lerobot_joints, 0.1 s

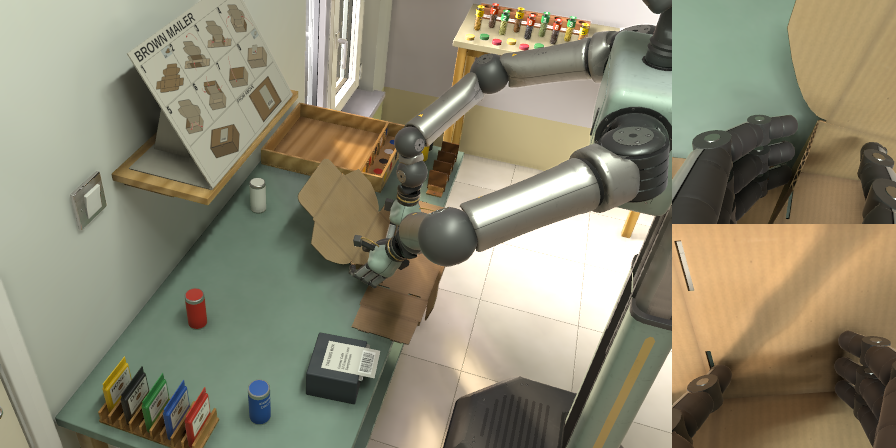R joints 67 14 -101 73 -67 -16 58, 509 -52 820, 1 2 -100, 0 100 2, 85, tips 0 -53 145, 23 52 147, 0 50 147, -23 51 147. L joints 74 41 -120 104 -17 -41 -130, 562 147 868, 57 -17 -80, 10 -96 27, 56, tips 0 75 146, 23 1 140, 0 1 141, -23 1 141. Torso joints 863. Base. Camera 242 1343 2023, 24 -74 -63, -94 -34 4
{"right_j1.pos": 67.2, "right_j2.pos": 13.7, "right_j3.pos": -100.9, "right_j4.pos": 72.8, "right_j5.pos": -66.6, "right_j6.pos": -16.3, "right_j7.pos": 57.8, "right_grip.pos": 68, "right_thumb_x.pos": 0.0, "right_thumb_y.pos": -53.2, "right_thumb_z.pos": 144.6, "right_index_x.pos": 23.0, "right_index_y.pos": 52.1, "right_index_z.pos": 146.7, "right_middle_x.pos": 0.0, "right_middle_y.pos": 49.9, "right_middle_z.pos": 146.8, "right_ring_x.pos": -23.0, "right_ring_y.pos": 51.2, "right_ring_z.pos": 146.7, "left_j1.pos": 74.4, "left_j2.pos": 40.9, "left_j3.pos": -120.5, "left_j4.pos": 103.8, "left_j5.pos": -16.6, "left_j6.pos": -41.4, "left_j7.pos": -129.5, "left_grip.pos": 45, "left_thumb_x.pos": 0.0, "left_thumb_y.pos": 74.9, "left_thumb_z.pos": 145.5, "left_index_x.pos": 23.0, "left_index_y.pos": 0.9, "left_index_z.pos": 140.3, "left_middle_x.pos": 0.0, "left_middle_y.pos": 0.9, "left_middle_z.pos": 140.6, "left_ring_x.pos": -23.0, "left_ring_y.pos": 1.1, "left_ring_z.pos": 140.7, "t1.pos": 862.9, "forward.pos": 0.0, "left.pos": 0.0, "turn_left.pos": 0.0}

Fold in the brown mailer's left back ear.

{"right_j1.pos": 66.0, "right_j2.pos": 12.9, "right_j3.pos": -102.0, "right_j4.pos": 71.3, "right_j5.pos": -65.5, "right_j6.pos": -16.8, "right_j7.pos": 56.9, "right_grip.pos": 56, "right_thumb_x.pos": 0.0, "right_thumb_y.pos": -41.2, "right_thumb_z.pos": 145.6, "right_index_x.pos": 23.0, "right_index_y.pos": 41.0, "right_index_z.pos": 146.8, "right_middle_x.pos": 0.0, "right_middle_y.pos": 55.1, "right_middle_z.pos": 147.3, "right_ring_x.pos": -23.0, "right_ring_y.pos": 50.8, "right_ring_z.pos": 146.8, "left_j1.pos": 72.7, "left_j2.pos": 36.0, "left_j3.pos": -117.8, "left_j4.pos": 102.9, "left_j5.pos": -22.1, "left_j6.pos": -45.5, "left_j7.pos": -124.2, "left_grip.pos": 45, "left_thumb_x.pos": 0.0, "left_thumb_y.pos": 74.2, "left_thumb_z.pos": 145.9, "left_index_x.pos": 23.0, "left_index_y.pos": 1.2, "left_index_z.pos": 140.3, "left_middle_x.pos": 0.0, "left_middle_y.pos": 0.7, "left_middle_z.pos": 141.0, "left_ring_x.pos": -23.0, "left_ring_y.pos": 4.9, "left_ring_z.pos": 138.5, "t1.pos": 861.6, "forward.pos": 0.1, "left.pos": -0.1, "turn_left.pos": 0.0}
